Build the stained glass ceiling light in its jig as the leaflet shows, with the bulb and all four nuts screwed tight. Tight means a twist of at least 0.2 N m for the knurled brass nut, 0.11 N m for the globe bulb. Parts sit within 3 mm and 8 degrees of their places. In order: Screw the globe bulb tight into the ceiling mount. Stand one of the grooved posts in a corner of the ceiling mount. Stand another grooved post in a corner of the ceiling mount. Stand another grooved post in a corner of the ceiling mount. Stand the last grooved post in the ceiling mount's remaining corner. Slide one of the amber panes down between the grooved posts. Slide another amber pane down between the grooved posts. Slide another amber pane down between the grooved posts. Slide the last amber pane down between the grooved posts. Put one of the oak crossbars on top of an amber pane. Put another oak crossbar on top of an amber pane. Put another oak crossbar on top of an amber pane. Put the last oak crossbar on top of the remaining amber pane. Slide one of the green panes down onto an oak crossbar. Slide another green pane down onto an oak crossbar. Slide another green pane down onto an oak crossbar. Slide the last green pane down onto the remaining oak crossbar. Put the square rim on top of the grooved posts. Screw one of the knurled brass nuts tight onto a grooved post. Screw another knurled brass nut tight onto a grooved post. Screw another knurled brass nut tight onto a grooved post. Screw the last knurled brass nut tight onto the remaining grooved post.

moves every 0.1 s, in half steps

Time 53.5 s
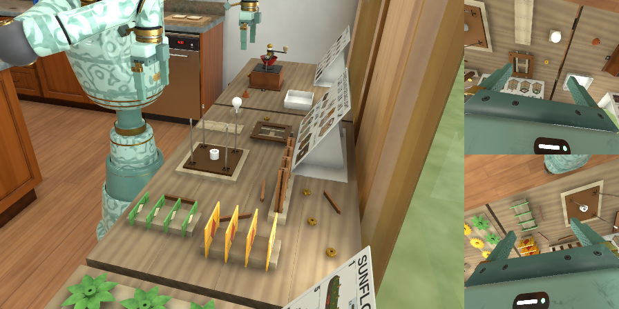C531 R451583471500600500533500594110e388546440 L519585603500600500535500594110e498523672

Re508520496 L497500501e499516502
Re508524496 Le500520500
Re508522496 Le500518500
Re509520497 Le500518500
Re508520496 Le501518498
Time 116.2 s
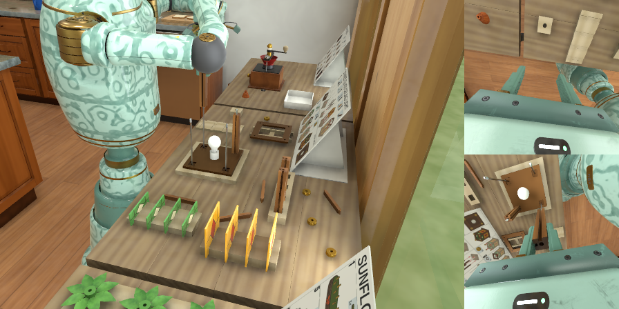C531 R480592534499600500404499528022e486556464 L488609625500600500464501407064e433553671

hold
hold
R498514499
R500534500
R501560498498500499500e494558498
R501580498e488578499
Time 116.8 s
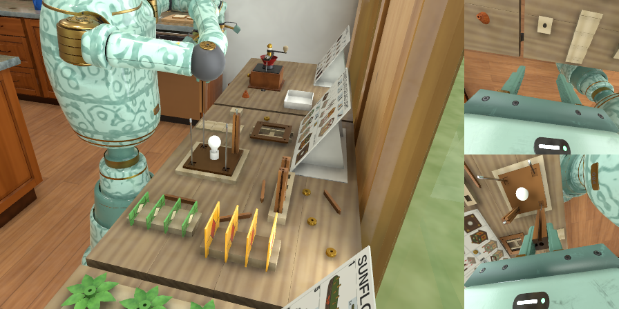C531 R479600534499600500404499528022e486563464 L488609625500600500464501407064e433553671

R501590498499500497500e482584498
R502592497e476584496
R502592497e472586496
R502590497e466582497
R502576497e468566498
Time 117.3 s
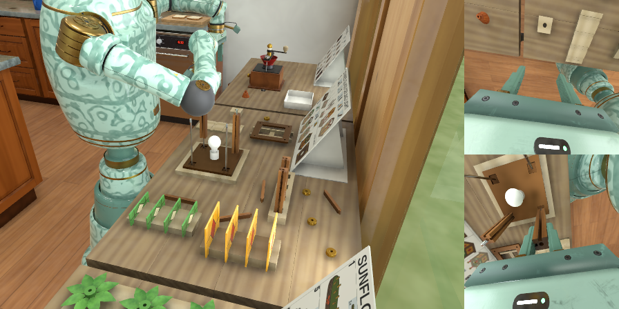C531 R479624534500600500404500528022e479586463 L488609625500600500464501407064e433553671

R503556495498500499500e472550498
R503538495
R503522495
R503510495
hold
hold
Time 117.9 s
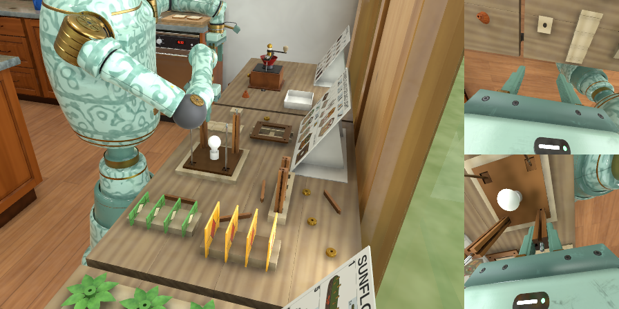C531 R479632534501600500404501528022e475594463 L488609625500600500464501407064e433553671

R502506494496500502500
R502502494495500504500
R502500494496500502500
R502500497500500500500
R504502498502500497500
R504502498503500495500
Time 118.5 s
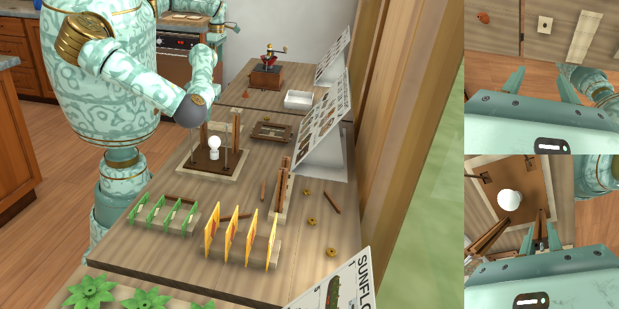C531 R479632534500600500404500528022e475594463 L488609625500600500464501407064e433553671

R504500498504500498500
R502498497503500502500
R502498497502500501500
R503498495498500499500
R503498495494500498500
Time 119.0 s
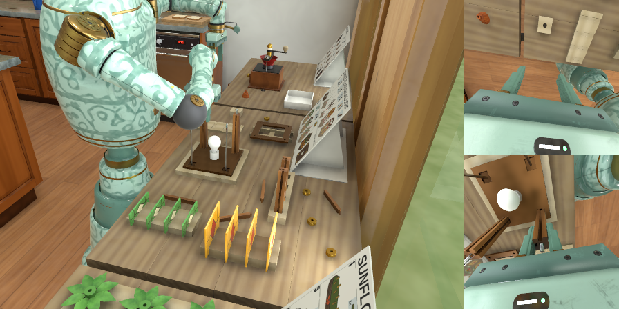C531 R479633534501600500404501528022e475594463 L488609625500600500464501407064e433553671

R504498493494502498500
R503500495497500498500
R503500495500500500500
R503502495
R502506497
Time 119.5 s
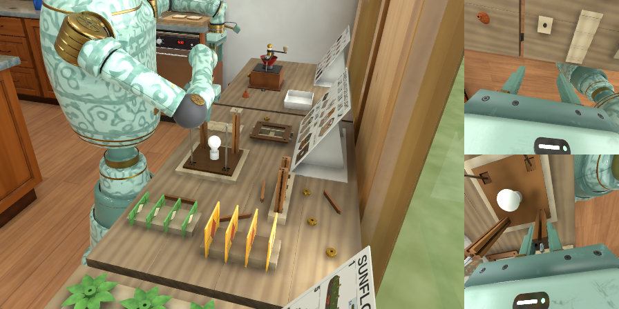C531 R479633534501600500404501528022e475593463 L488609626500600500464501407064e433553671

R502506497
R502504497
hold
hold
R502502497500500500518
hold
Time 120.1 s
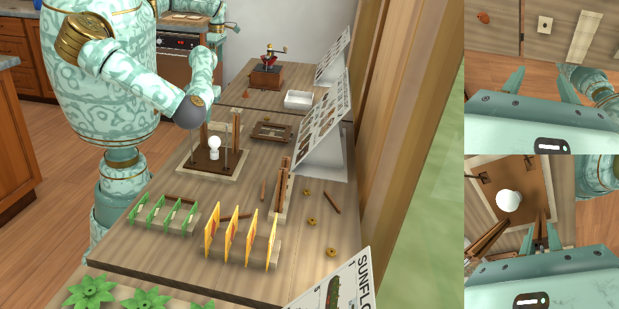C531 R479634534501600500404501528022e474594463 L488609625500600500464501407064e433553671

hold
R501498498
hold
hold
hold
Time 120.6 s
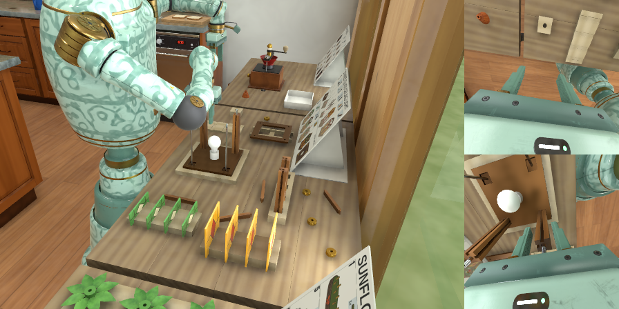C531 R480634534501600500404501528040e474594463 L488609625500600500464501407064e433553671

R500482500
R499462502e518472502
R499432502e529446503
R502404497e539418500
R514396483e534408485
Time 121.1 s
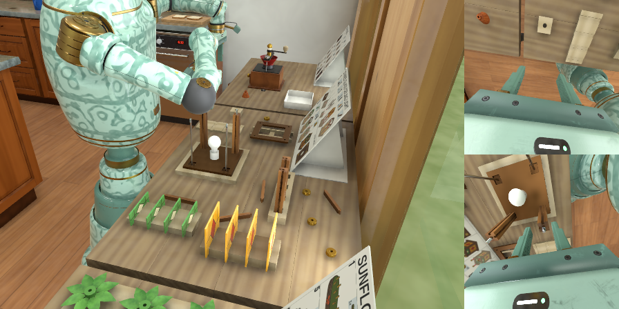C531 R480620533501600500404501528040e480582463 L488609625500600501464501407064e433553671

R530402462e523414465
R552428436
R568454416502500501500
R579478404
R580498402
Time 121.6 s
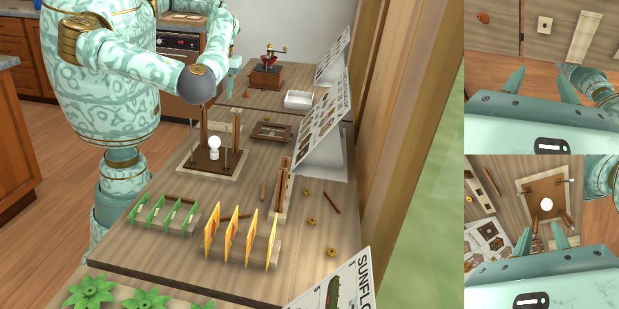C531 R497604512500600501404500528040e481569447 L488609625500600500464501407064e433553671

R581510400
R581518400
R580526402
R580530402
R579534404
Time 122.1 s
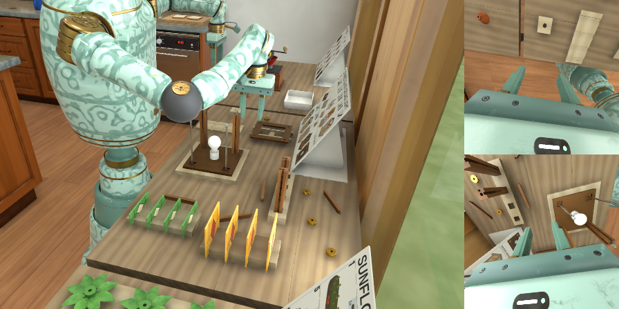C531 R519609485500600500404500528040e473575435 L488609625500600500464501407064e433553671

R579536404e487524494
R578538405499500497500e493520503
R574540410
R562538426
R545532444
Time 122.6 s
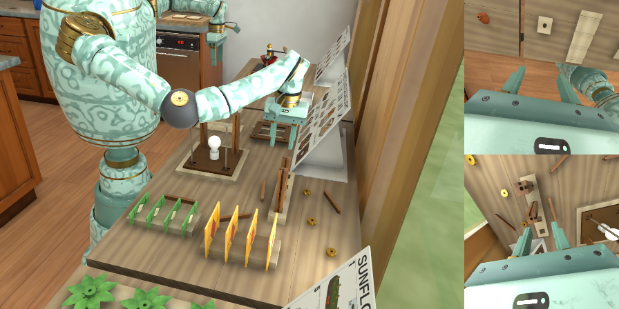C531 R539620462499600500404499528040e472580437 L488609625500600501464501407064e433553671

R526524465
R510516485
R503508495
hold
R500500500500500500500
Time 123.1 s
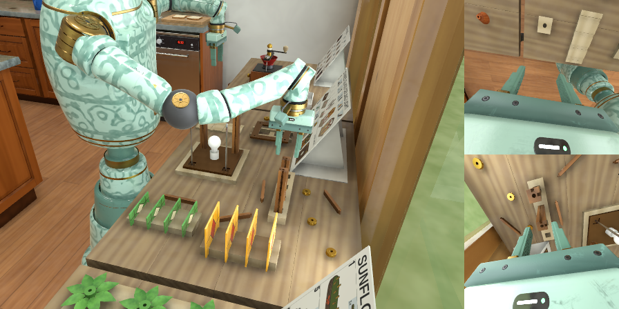C531 R541622459500600500404500528040e473581439 L488609625500600501464501407064e433553671

hold
hold
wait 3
R500516500
R499532502
R499546502
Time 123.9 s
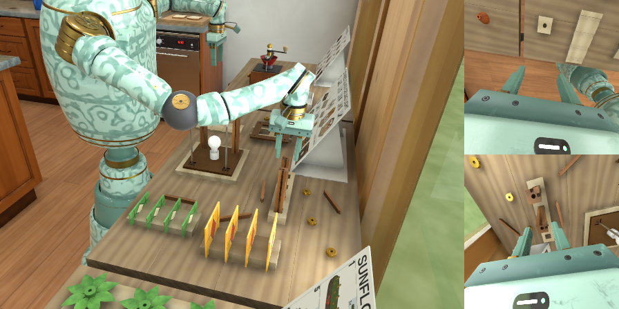C531 R541626459500600500404500528040e472583440 L488609625500600501464501407064e433553671

R500552500
R500548500
R497536501
R497518501
R500506500
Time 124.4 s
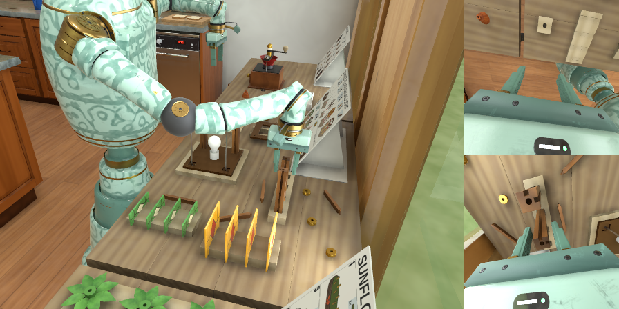C531 R541637459500600500404500528040e471587441 L488609625500600501464501407064e433553671

R500500500500498500500
hold
hold
R498498499500500500460
hold
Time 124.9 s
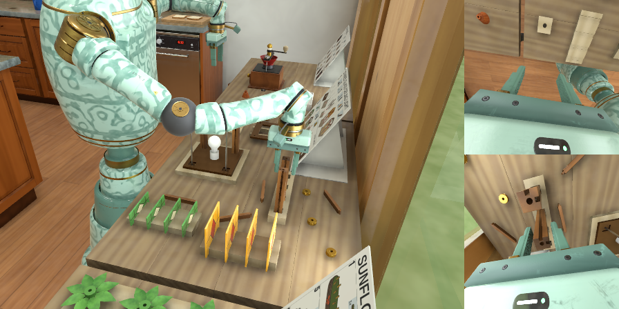C531 R541637459500600500404500527022e471587442 L488609625500600501464501407064e433553671

hold
R500500500
hold
hold
R500484500
R500464500
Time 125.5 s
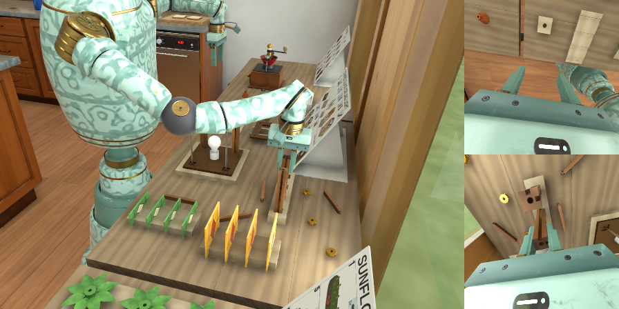C531 R541635459500600500404500527021e471587441 L488609625500600501464501407064e433553671

R497434501500506500500
R495408504500512500500
R488390511500522500500
R479380520500532500500
R467382531502542501500
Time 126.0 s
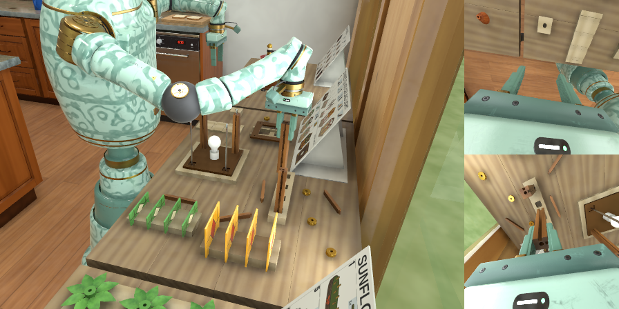C531 R538608463502600499411502546021e473575436 L488609625500600501464501407064e433553671

R453392541501550503500
R437406554501560503500
R428420565502570504500
R418438573502578504500
R412458578502580504500e494432491
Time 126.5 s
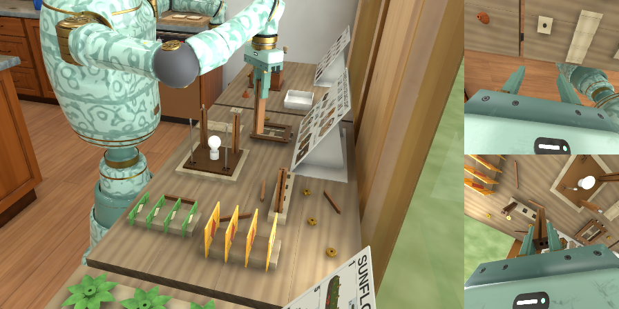C531 R519587479501600499456501590021e472552427 L488609625500600501464501407064e433553671

R409476581502584504500e497444501
R413490579501586503500e500448507
R428504565501576503500
R447512546502562501500
R472516524502540501500
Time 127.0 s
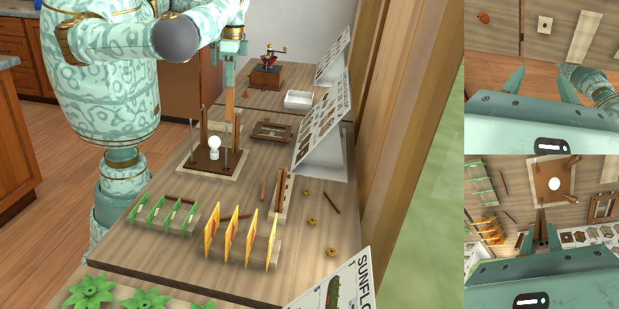C531 R501587496501600499522501598021e472540430 L488609625500600500464501407064e433553671

R489516509502520501500
R498510503502508501500
R499502502
hold
hold
hold
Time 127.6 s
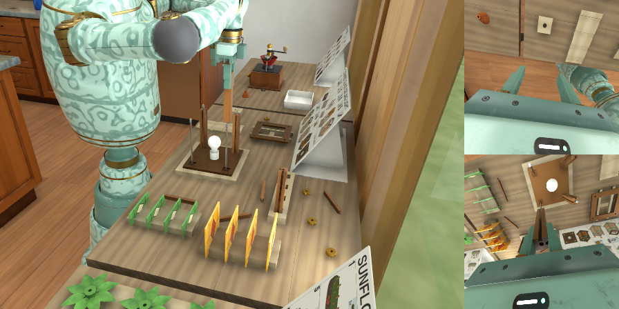C531 R500589497500600500528500596021e473540430 L488609625500600501464501407064e433553671

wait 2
R498502496
R496504495
R496506495
R498508499500502500500
R500510500
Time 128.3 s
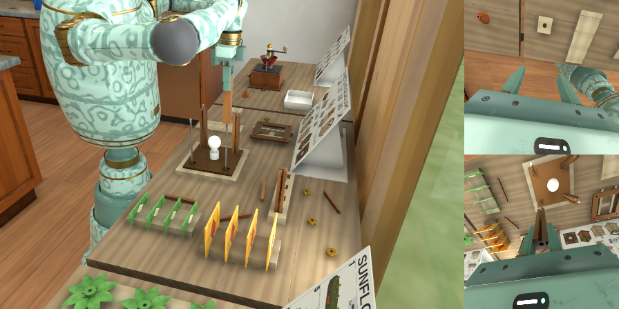C531 R500590496500600500528500596021e472541429 L488609625500600501464501407064e433553671

R500510500
R498508499
R498506499
hold
hold
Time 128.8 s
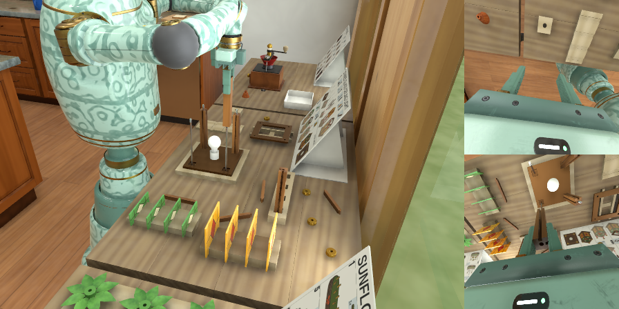C531 R500592496500600500528500596021e472542429 L488609625500600501464501407064e433553671

hold
R500516500
R498536499
R498560499498500499500e504548501
R499580497
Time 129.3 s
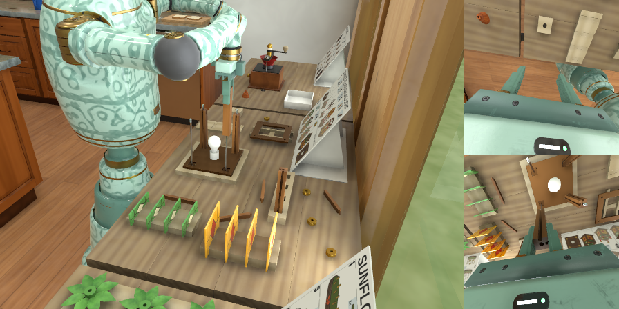C531 R499602496500600500528500596021e473548428 L488609625500600501464501407064e433553671

R499588497
R499590497
R501592496
R501588496e492564504
R501576496
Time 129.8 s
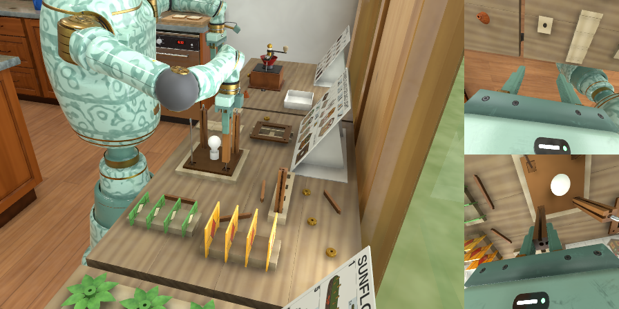C531 R499627497500600500528500596021e472566429 L488609626500600500464501407064e433553671

R501560496498500499500
R501536496
R501522496
hold
hold
hold
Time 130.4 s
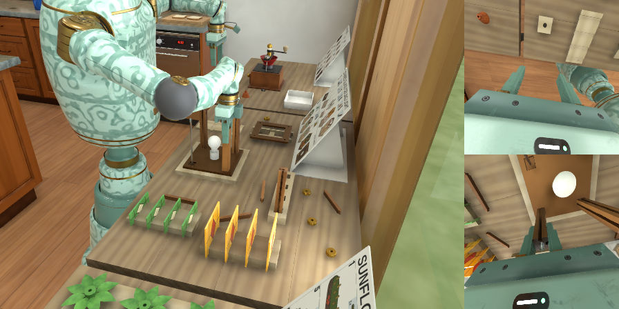C531 R499633497501600500528500596021e471571430 L488609625500600500464501407064e433553671

R501506496502500501500
R499502497503500502500
R501500496502500501500
R501500496500500500500
R502502494497500498500
R502502494495500497500
R502502494498500496500
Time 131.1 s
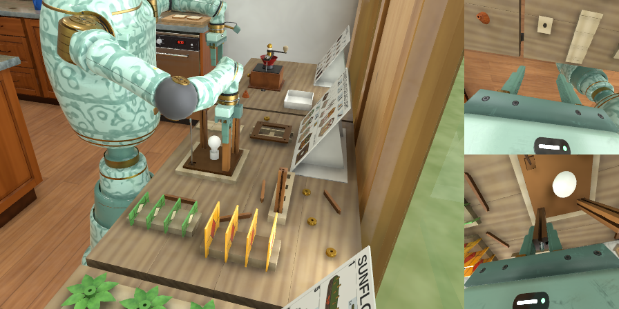C531 R499633497501600500528500596021e471571430 L488609625500600500464501407064e433553671

R503502495501500496500
R502502494501500498500
R502502494499502502500
R499502494498502503500
R499502494497500505500
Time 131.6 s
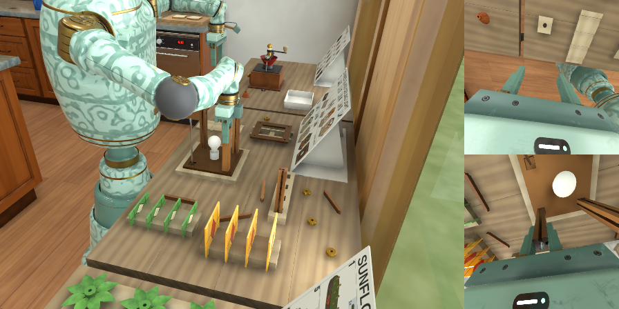C531 R499633497501600500528500596021e471571430 L488609625500600500464501407064e433553671

R499502494498500503500
R501504496500500500500
R501506496
R502508494
R502510494
R502512494
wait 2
R502506494501500496500
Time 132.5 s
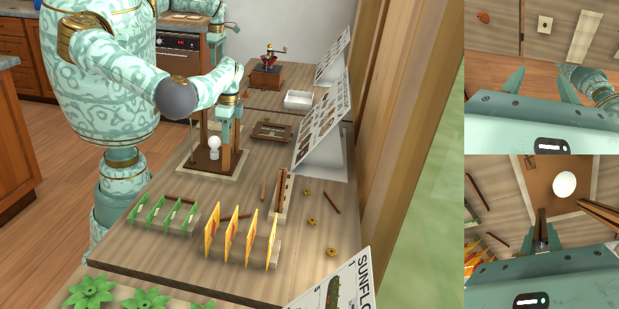C531 R499633497501600500528500596021e471571430 L488609626500600500464501407064e433553671

R503502495
R502500494
R501500496500500500500
R499500494498500503500
R499500494497500505500
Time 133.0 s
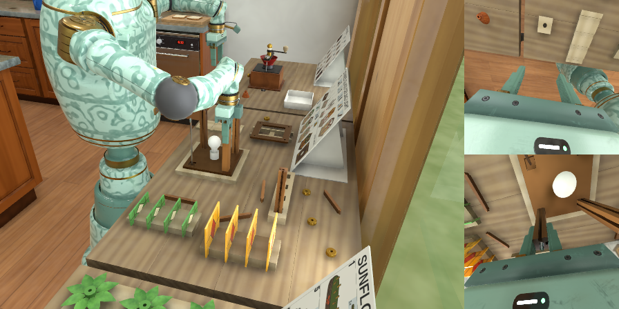C531 R499633497500600500528500596021e471571430 L488609625500600500464501407064e433553671

R499500494501500503500
R501500496503502502500
R501500496502502501500
R502500494498500499500
R502500494495500497500
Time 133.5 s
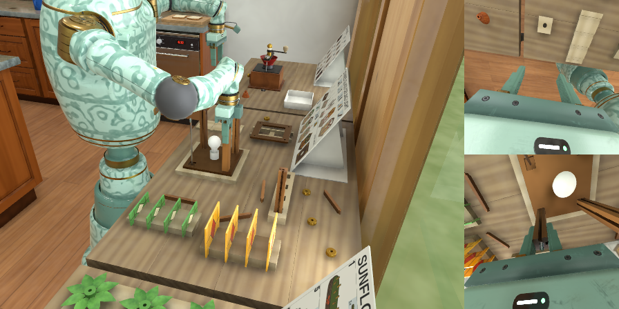C531 R499633497501600500528500596021e471571430 L488609625500600500464501407064e433553671

R503500492495500497500
R502500494497500498500
R502502494500500500500
R502504494
R500506493
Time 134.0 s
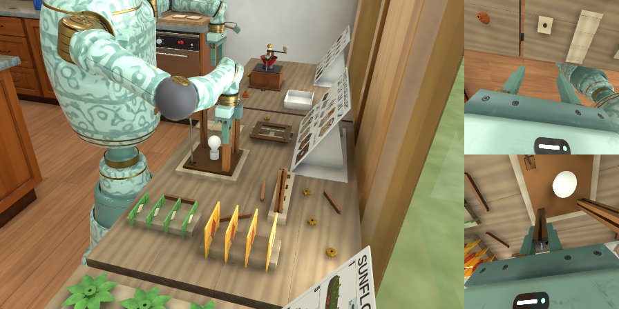C531 R499633497501600500528500596021e471571430 L488609626500600500464501407064e433553671

R500506493
R501506496
hold
hold
hold
R500502493500500500519
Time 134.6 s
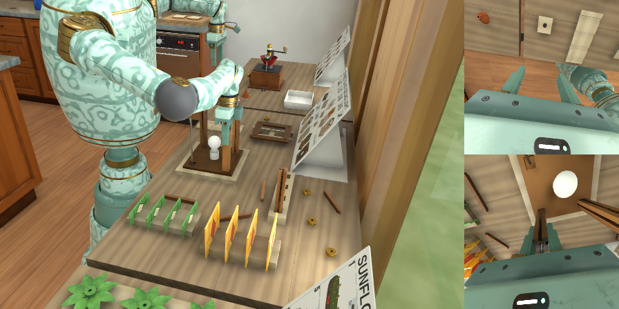C531 R499634497501600500528500596021e471572430 L488609625500600500464501407064e433553671

hold
R501500496
hold
hold
hold
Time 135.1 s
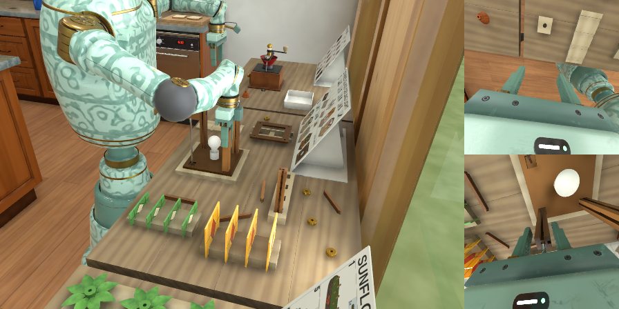C531 R499634496501600500528500596040e471572429 L488609625500600500464501407064e433553671

hold
R499484502
R499464502
R499436502
R501414498e507448493
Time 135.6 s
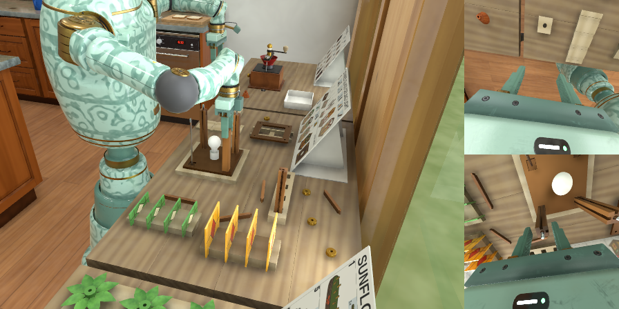C531 R499624496501600500528500596040e472567429 L488609625500600501464501407064e433553671

R510410485e502446489
R522422467
R544446438
R562472414502502501500
R569496404
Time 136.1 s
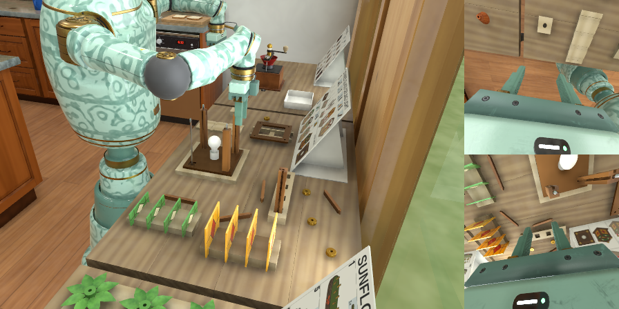C531 R511609481501600500528499596040e468556422 L488609625500600500464501407064e433553671

R568514401
R571524401
R570530403
R566536405
R563538410
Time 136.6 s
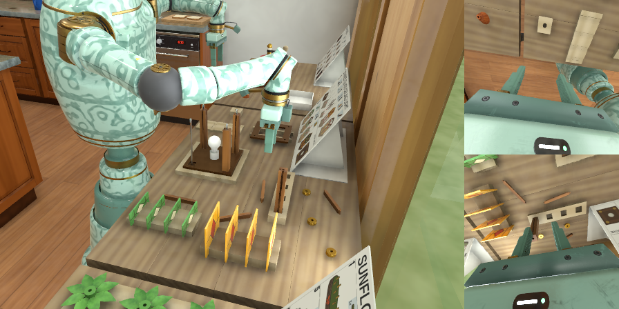C531 R528616457499600501528500596040e465562420 L488609625500600501464501407064e433553671

R551534428
R535526451
R521520473
R508514491
R501508498498502499500
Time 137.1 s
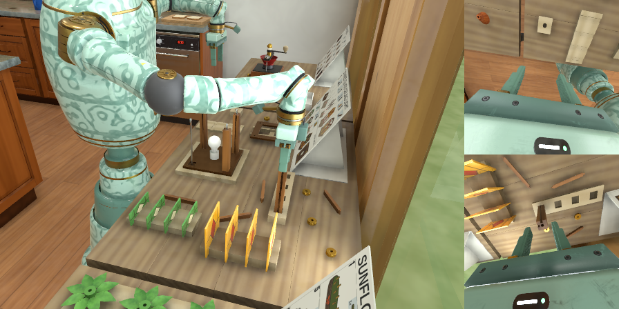C531 R537623444500600500529500596040e467565423 L488609625500600501464501407064e433553671

R500502500
hold
hold
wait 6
R500514500500498500500
R499532502
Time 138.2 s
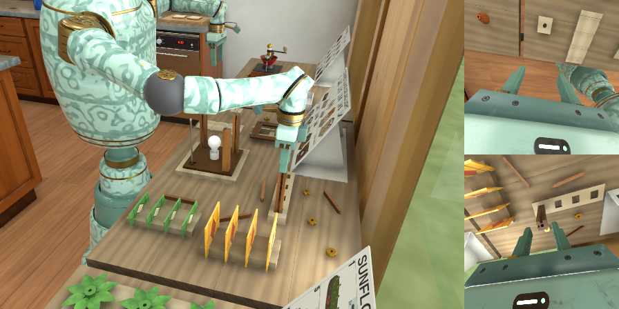C531 R537623444500600500529500596040e467566423 L488609625500600501464501407064e433553671

R499544502
R497552501500498500500
R499546502
R500536500499498497500
R500520500
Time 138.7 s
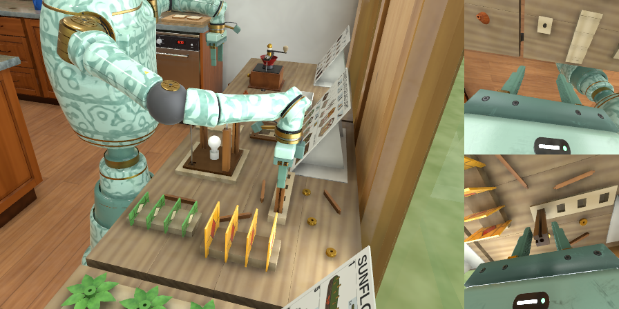C531 R537636445500600500527500596040e467572425 L488609625500600501464501407064e433553671

hold
R497500501500500500500
R497500501500500500460
hold
R500498500
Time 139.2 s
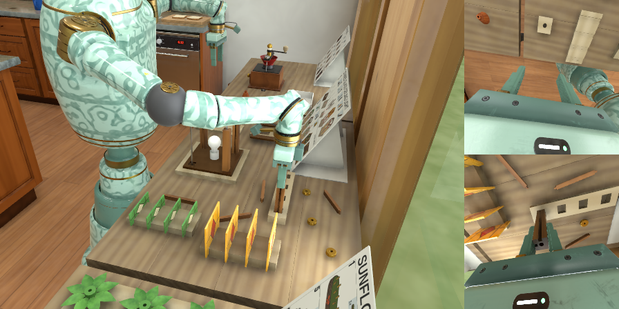C531 R536637445500600500527500596021e467573425 L488609625500600501464501407064e433553671

hold
hold
hold
R498482499
R497462501500498500500
R494442506500482500500
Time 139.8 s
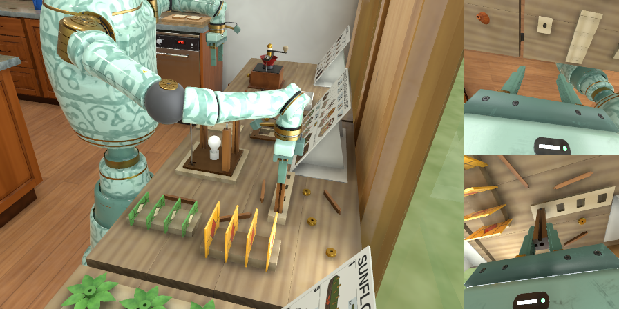C531 R536632445501600500525500597022e467571424 L488609625500600501464501407064e433553671

R487426513500464500500
R469412528502440501500
R451404544501418503500
R435408558499408502500
R424412567499402502500
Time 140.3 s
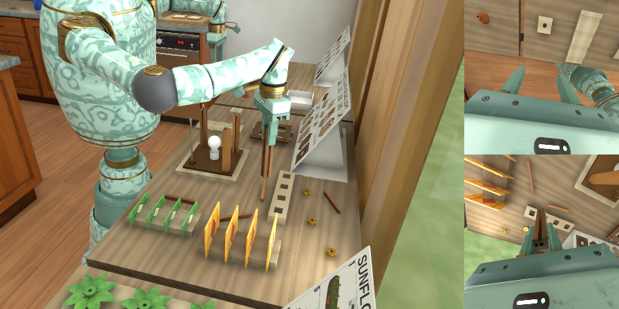C531 R524608456502600500457501590022e463562418 L488609625500600500464501407064e433553671

R419420571501402503500
R417426574501402503500
R414432577501400503500e507474504
R411436580501400503500e512476511
R411442580501400503500e519474518
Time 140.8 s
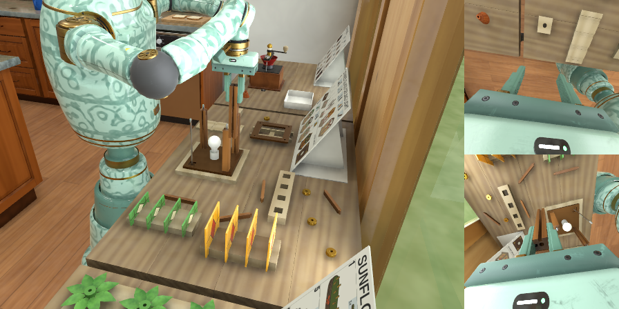C531 R501589477501600500402501519022e463554417 L488609625500600501464501407064e433553671

R412450578502400501500e522464524
R413458579500398500500e526460529
R414466577499400502500e532464538
R418480573501400503500e534472547
R425494565501400503500e534486547
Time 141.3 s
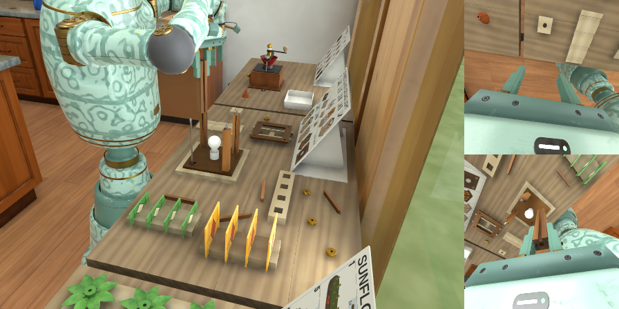C531 R479580497501600499428500431022e471544426 L488609625500600501464501407064e433553671

R440516554502408501500e532512546
R456534540502422501500e526526537
R473540523502448501500
R490534508502472501500
R496520502500488500500
